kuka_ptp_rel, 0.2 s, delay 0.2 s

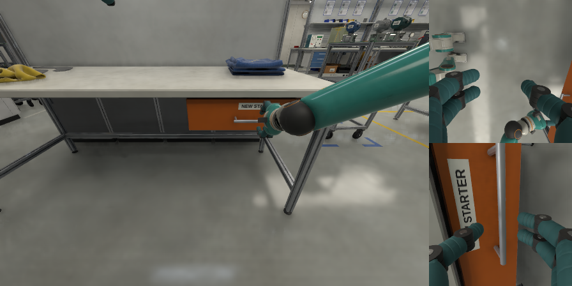R joints 89 49 -97 87 -7 -56 -64, 697 -174 706, 91 1 -42, -42 -2 -91, 40, tips 0 -29 145, 12 28 147, -12 28 147. L joints 115 67 -58 122 -73 100 84, 408 133 990, 5 -1 -100, 100 0 5, 50, tips 0 34 146, 12 -33 147, -12 -33 147. Torso joints 386. Base. Head 0 32. Camera 185 0 931, 85 0 -53, 0 -100 0

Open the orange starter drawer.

R: PTP_REL {A1 -0.03, A2 -0.63, A3 0.11, A4 -1.63, A5 0.01, A6 1.00, A7 0.05}
R: GRIP(38.9)
R: SET_thumb({thumb_x 0.0, thumb_y 1.2, thumb_z -0.1})
R: SET_middle({middle_x 0.0, middle_y -0.9, middle_z 0.1})
